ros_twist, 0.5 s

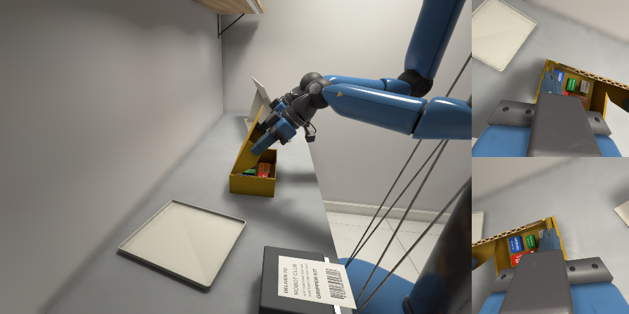R 550 -179 153, 69 -6 -72, -14 -99 -5, 2. L 551 15 153, 69 4 -72, 12 -99 5, 2. Base. Camera 502 624 423, 16 -89 -44, -98 -18 0

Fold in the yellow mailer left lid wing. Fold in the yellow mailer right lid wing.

right_twist: {linear: {x: -0.046, y: -0.001, z: -0.055}, angular: {x: 0.00, y: -0.64, z: 0.00}}
right_gripper: {position: 0.000}
left_twist: {linear: {x: -0.044, y: 0.001, z: -0.056}, angular: {x: 0.00, y: -0.63, z: 0.00}}
left_gripper: {position: 0.000}
cmd_vel: {linear: {x: 0.000, y: 0.000}, angular: {z: 0.000}}
